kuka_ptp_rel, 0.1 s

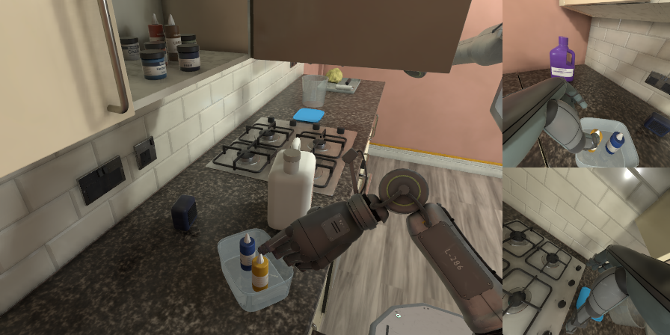R joints 40 55 98 52 -97 17, 688 -495 336, 0 0 -100, 100 0 0, 114, tips 18 -13 147, 25 124 148, 5 125 149, -15 125 145, -33 123 122. L joints -1 39 135 3 -86 102, 554 453 183, 65 -24 -72, -38 -92 -4, 40, tips 18 -16 148, 18 -96 149, 8 -52 88, -12 -47 77, -25 -47 70. Torso joints 893. Camera 405 899 624, 36 -78 -50, -91 -41 -1

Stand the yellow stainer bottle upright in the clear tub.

L: PTP_REL {A1 -0.13, A2 0.43, A3 0.26, A4 0.24, A5 -0.11, A6 0.37}
L: GRIP(46.3)
